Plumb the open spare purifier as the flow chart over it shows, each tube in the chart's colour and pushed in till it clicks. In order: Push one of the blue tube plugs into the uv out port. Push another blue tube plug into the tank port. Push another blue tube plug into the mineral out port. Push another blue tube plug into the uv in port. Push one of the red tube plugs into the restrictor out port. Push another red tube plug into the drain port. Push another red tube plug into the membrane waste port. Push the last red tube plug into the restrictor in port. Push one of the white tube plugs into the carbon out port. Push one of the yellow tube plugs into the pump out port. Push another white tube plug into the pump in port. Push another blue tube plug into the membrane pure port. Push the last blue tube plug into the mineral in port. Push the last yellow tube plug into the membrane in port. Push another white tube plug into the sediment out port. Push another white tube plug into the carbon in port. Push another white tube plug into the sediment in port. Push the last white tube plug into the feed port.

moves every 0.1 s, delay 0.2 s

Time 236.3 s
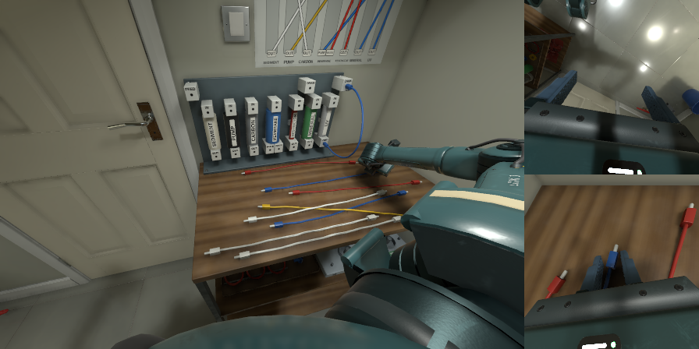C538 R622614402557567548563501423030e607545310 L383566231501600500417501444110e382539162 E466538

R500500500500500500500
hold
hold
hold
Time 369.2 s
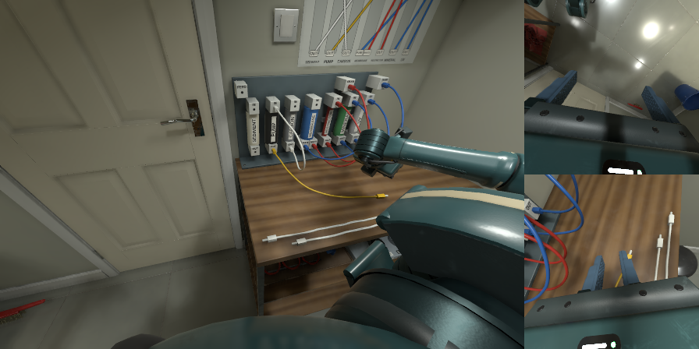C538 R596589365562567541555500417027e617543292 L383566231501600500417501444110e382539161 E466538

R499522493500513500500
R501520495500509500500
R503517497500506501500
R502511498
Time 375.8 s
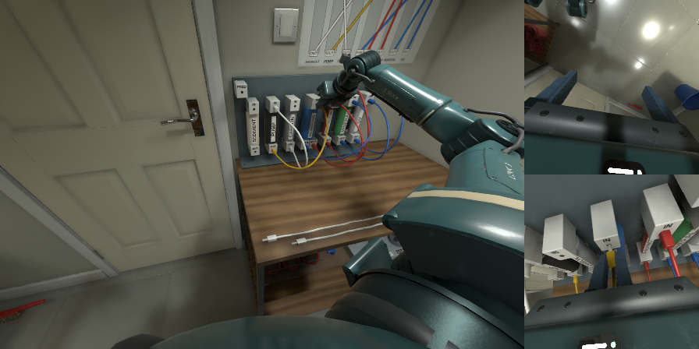C538 R553553423481567572597500525014e597540321 L383566231501600500417501444110e382539161 E466538

hold
R500500502501500500500
hold
R499500503
R498500507501500500500
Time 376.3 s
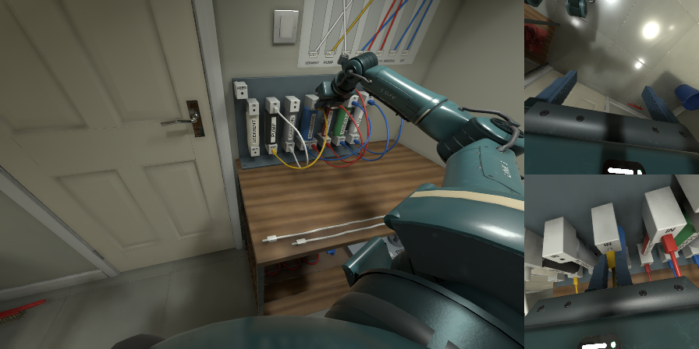C538 R553554424481567572597500525014e597540322 L383567231501600500417501444110e382540161 E466538

R497501510
R497501511
R497501512502500501500
R497501512
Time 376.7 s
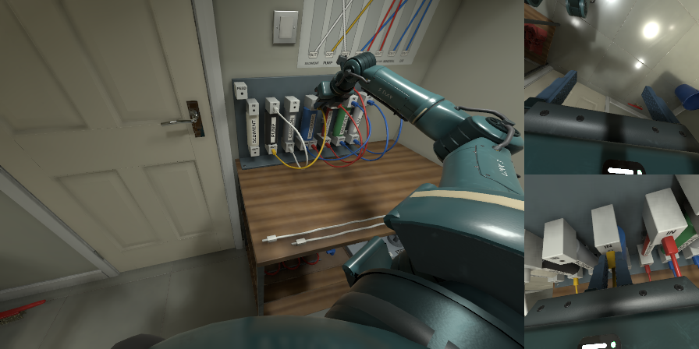C538 R552554426481567571597500525014e596540324 L383567231501600501417501444110e382540162 E466538

R498501511
R497500511501500500500
hold
R497500512502500500500
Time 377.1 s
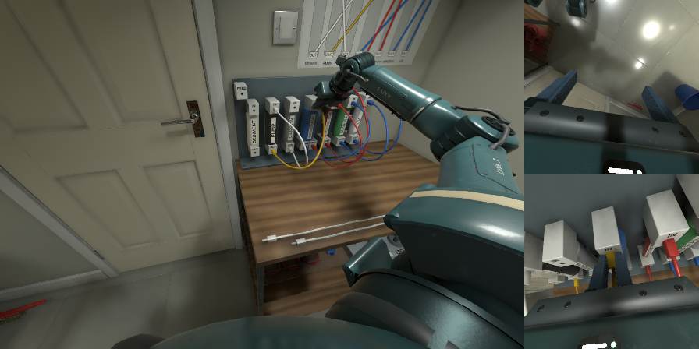C538 R552554427481568571597501525014e594540325 L383567231500600501417501444110e382540162 E466538

R497500513501500500500
hold
R497499513502500500500
R496499514502500500500
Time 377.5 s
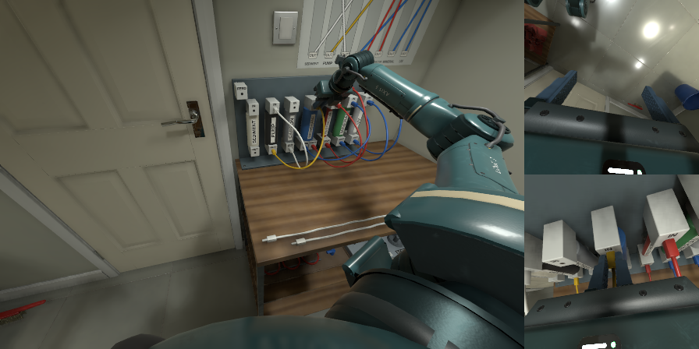C538 R552554427482570569597501525014e594539325 L383567232500600501417501444110e382540162 E466538

R497499513
R498500505504500501500
R500500498506500501500
R500500496
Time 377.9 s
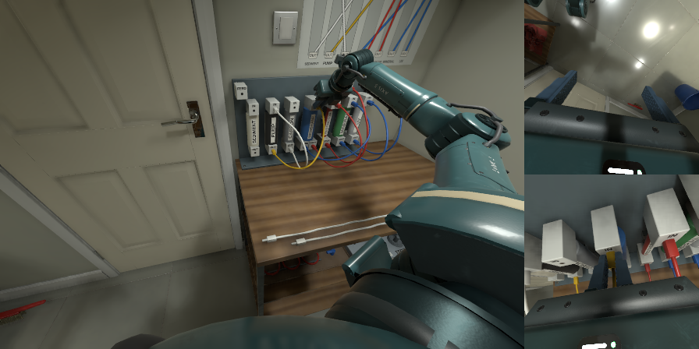C538 R552554427482570569597500525014e593539326 L383567231500600501417501444110e382540162 E466538

hold
hold
R500500498501500501510
R500498498
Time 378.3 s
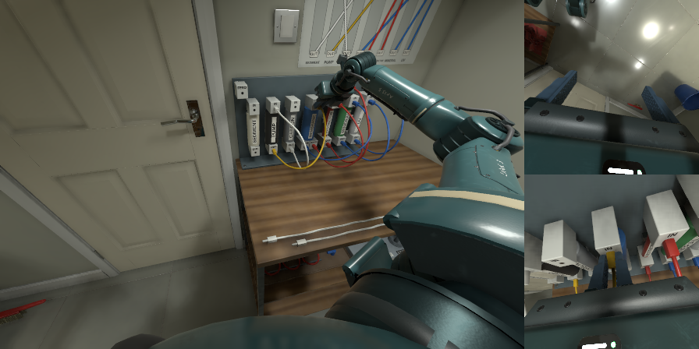C538 R552554425482567572597500525014e596540322 L383567231501600500417501444110e382539161 E466538

R503491493
R504486485
R506488472
R509494461
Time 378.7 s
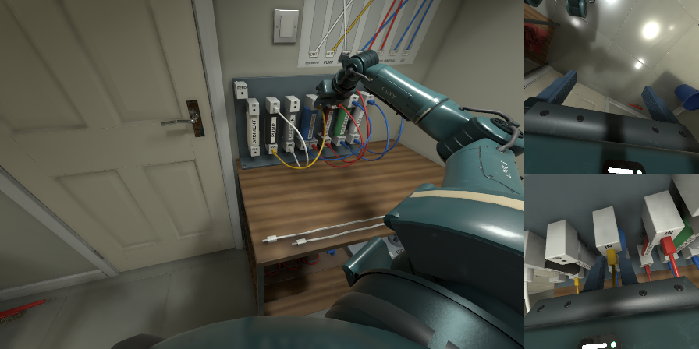C538 R553552423481566572597500525024e597540322 L383567231501600500417501444110e382540161 E466538

R511507456e527507468
R511520454e528510462
R511528453e526512458 Le500501501
R511530455499499500500
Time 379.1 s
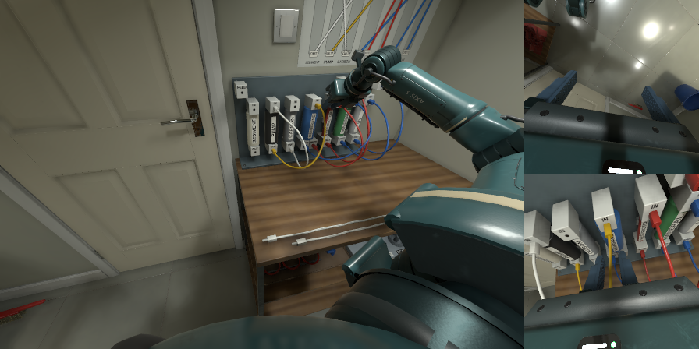C538 R557551407481566573597500525024e606540311 L383566231501600500417501444110e382539161 E466538

R509528460
R508526466
R506520473
R505514481
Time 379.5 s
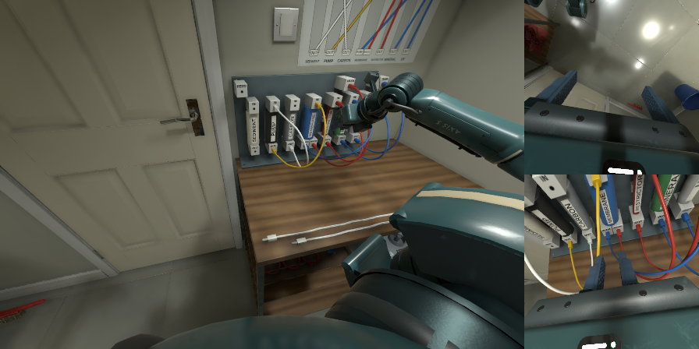C538 R561562388481566572597501525024e616544293 L383566231501600500417501444110e382539162 E466538

R503508490
R501503497
hold
hold
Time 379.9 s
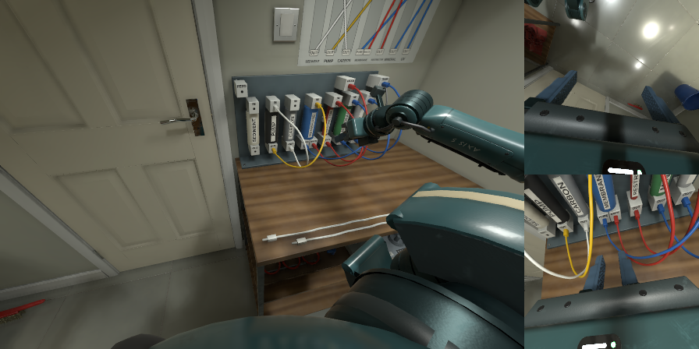C538 R563568381480567572597501526024e619545284 L383566231501600500417501444110e382539161 E466538

R500500500
hold
B500501499
B501505497
B503511494
B505517491
B507522488
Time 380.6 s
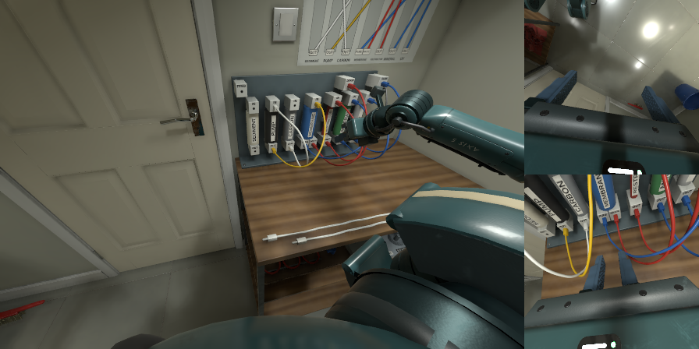C538 R563568381480567572597501526024e619545284 L383565231500600500417501444110e382539161 E466538

B508526486
B509530483
B510534482
B511536481
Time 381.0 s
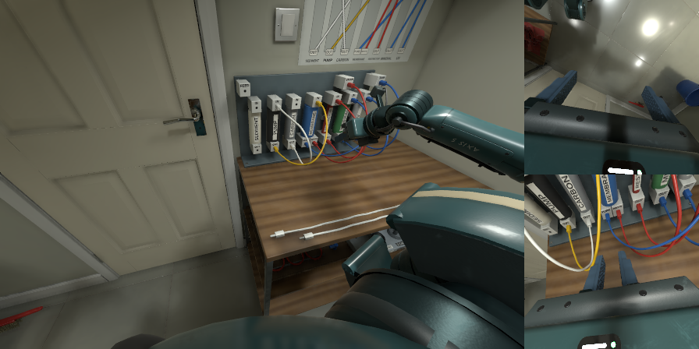C538 R563568381480567572597501526024e619545284 L383565231500600500417501444110e382539161 E466538

B511536480
B511535480
B511534481
B510533482
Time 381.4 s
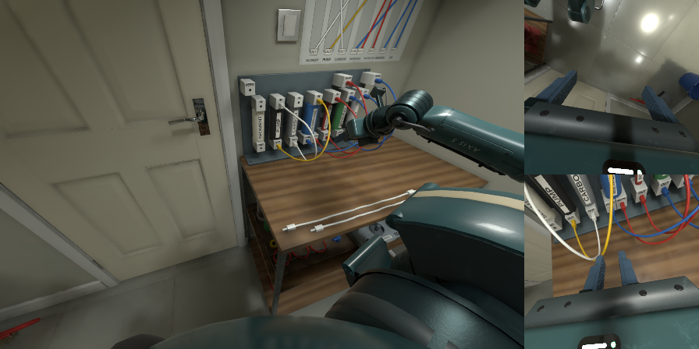C538 R563568381480567572597501526024e621545285 L383566231501600500417501444110e385539161 E466538

B509531483
B508527485
B507522487
B505517490
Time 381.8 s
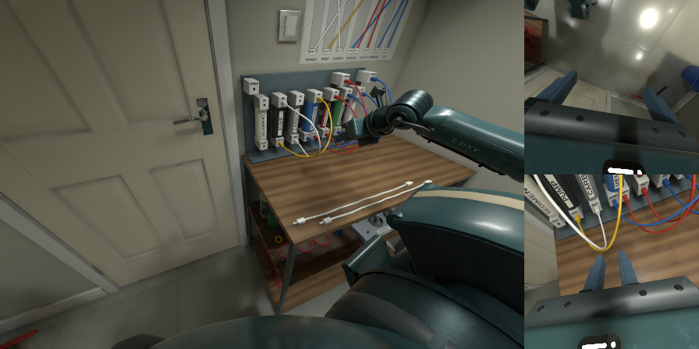C538 R563567381480567572597501526024e621545285 L383566231501600500417501444110e384539162 E466538

B503511494
B502506497
hold
hold
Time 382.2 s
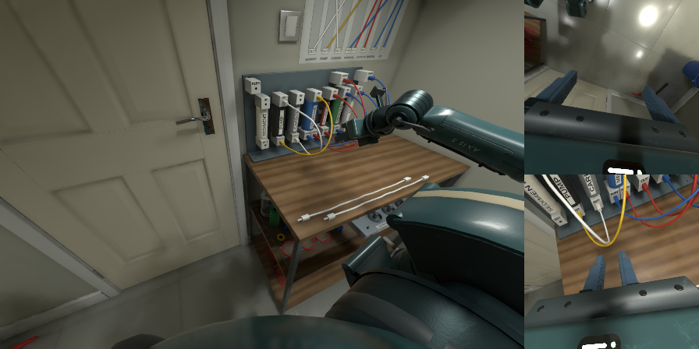C538 R563568381480567572597501526024e620545284 L383566231501600500417501444110e383539162 E466538

hold
hold
hold
R497505493500497500503
R495510487500494500500
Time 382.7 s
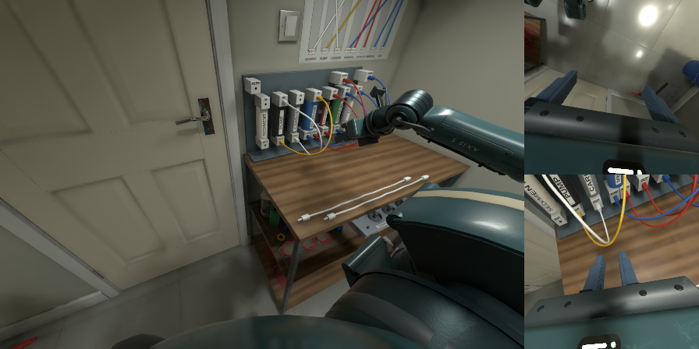C538 R563568381480567572597501526024e619545284 L383566231501600500417501444110e382539161 E466538

R494512485500490500500
R494512485500487500500
R494512485500484500500
R493513484500482499500
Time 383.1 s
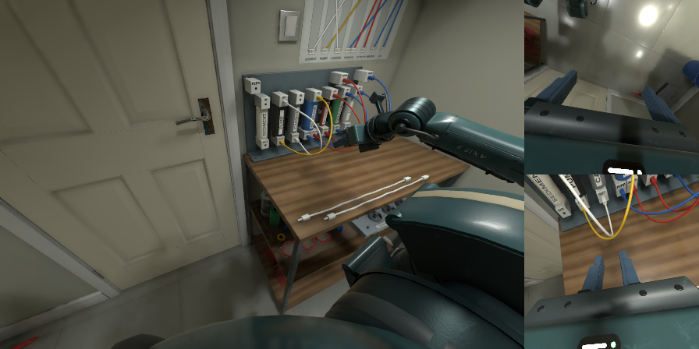C538 R561572376473567569593501536027e620545278 L383566231501600500417501444110e382539162 E466538

R493513484500482499500
R493513484500481500500e501507489
R493513484500481500500e500511492
R493513484500481500500e500510494
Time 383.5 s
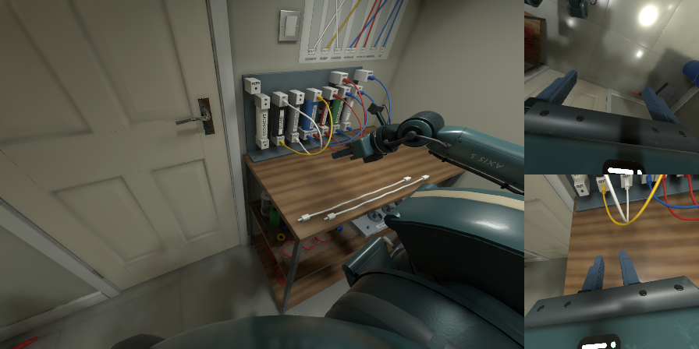C538 R558576370459567561583500556027e621545273 L383566231501600500417501444110e382539161 E466538

R493513484500482500500
R493513484500482499500
R492513484500481499500
R493513484500481500500
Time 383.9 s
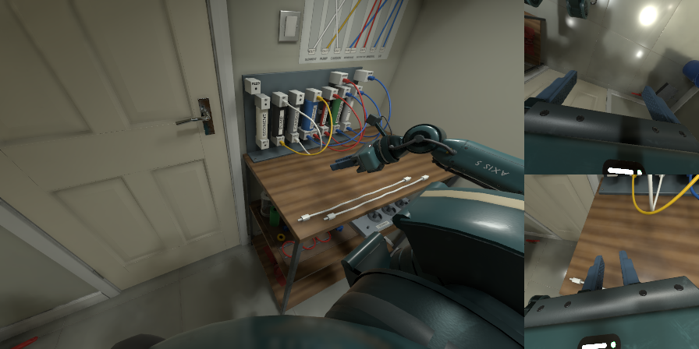C538 R555582363443567548565501576027e621549270 L383566231501600500417501444110e382539161 E466538

R493513485500481500500
R493513485500481500500
R492514485500482500500e498507509
R492514484500482500500
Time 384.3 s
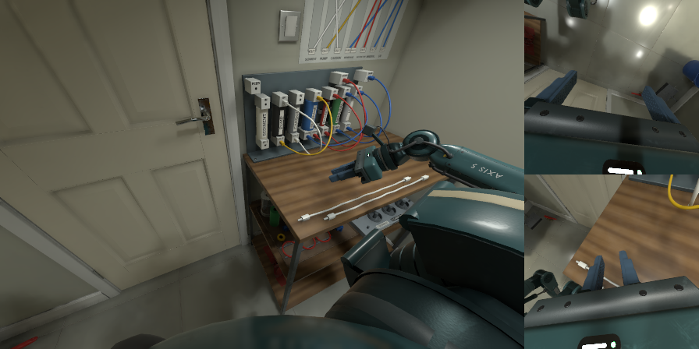C538 R552588356431567528538500592027e621552272 L383566231501600500417501444110e382539161 E466538

R492513485501482499500
R493514485501482499500
R493514485500482500500
R493514486500482500500
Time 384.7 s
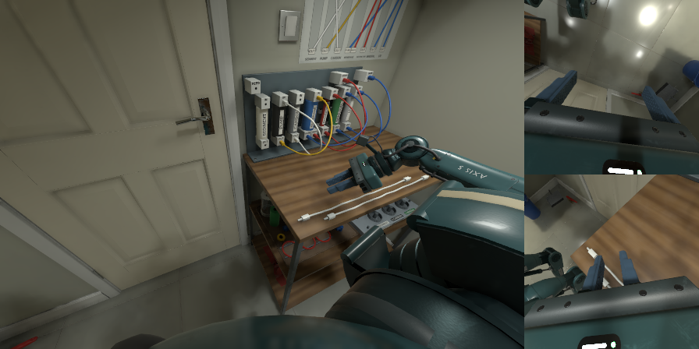C538 R548594349426567509512500599027e620554276 L383566231501600500417501444110e382539161 E466538

R492513488500484500500
R492513489500487500500e497501513
R493513490500491499500e498502508
R493513492500494499500
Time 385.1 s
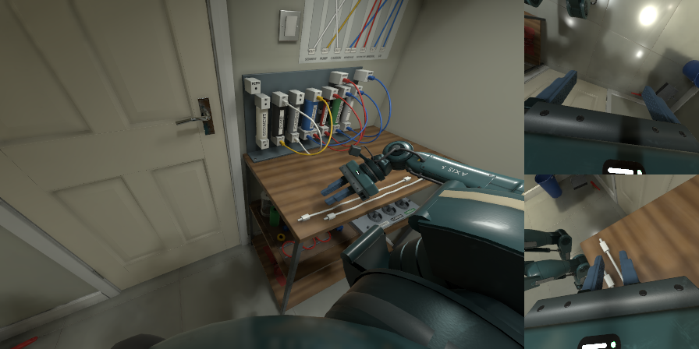C538 R545600343426567491487500599027e619553282 L383566231501600500417501444110e382539161 E466538

R496508496
hold
R500500500
hold
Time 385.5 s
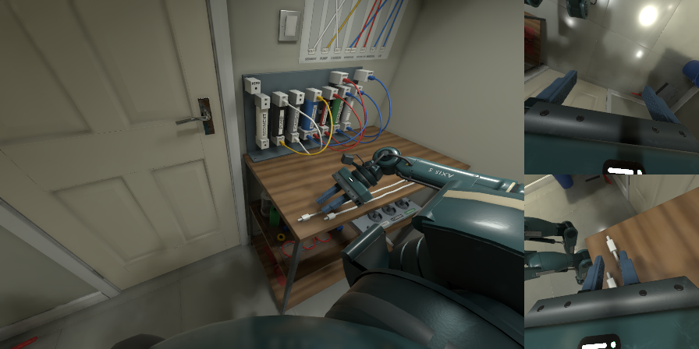C538 R543604340428567485480500598027e618553284 L383566231501600500417501444110e382539161 E466538

R498501500
R491506498
R483511496500499501500
R479516496
R479520496
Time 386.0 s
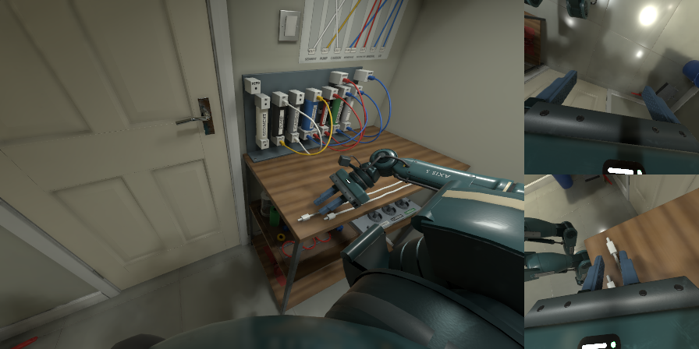C538 R540606340428567485479500598027e618553285 L383566231501600500417501444110e382539162 E466538

R485519497
R492514498
R497508499
hold
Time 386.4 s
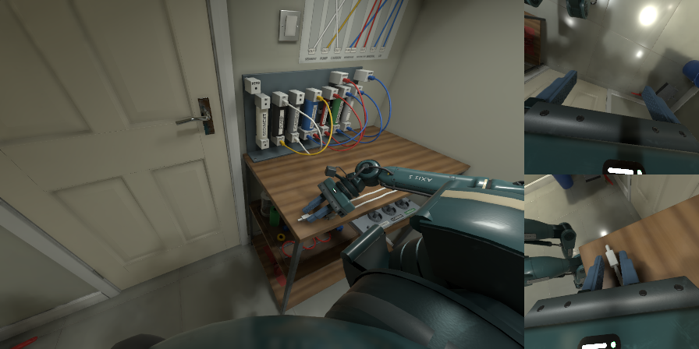C538 R533613338427567484479500598027e617552290 L383566231501600500417501444110e382539161 E466538

R500501500
R500501500500500499474
hold
R500501500500500500500
hold
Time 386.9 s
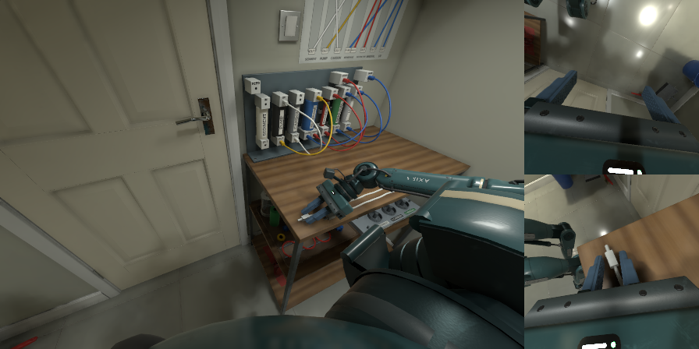C538 R533614338428567484479500598022e616551292 L383566231501600500417501444110e382539162 E466538

hold
hold
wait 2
R501490504
R501480508500502500500
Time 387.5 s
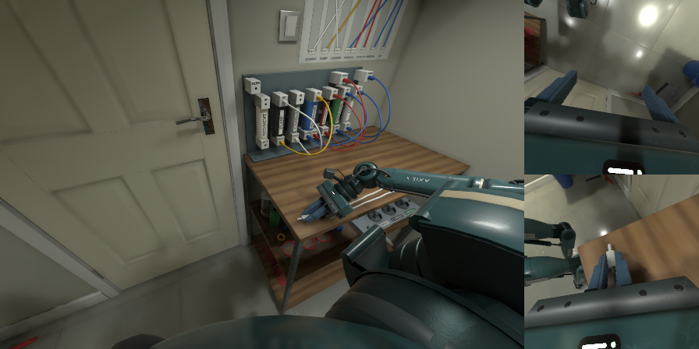C538 R533614338427567484479500598014e616551292 L383566231501600500417501444110e382539162 E466538

R499477513500506500500
R497479519500512500500
R496483524500516500500
R494486526500518501500
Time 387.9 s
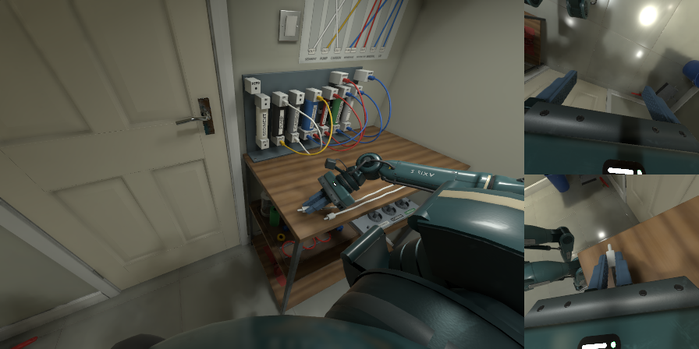C538 R532606343426567491488500599014e617551290 L383566231501600500417501444110e382539162 E466538

R492489527500518501500
R492491527500519500500
R492493527500519499500
R492494528500519500500
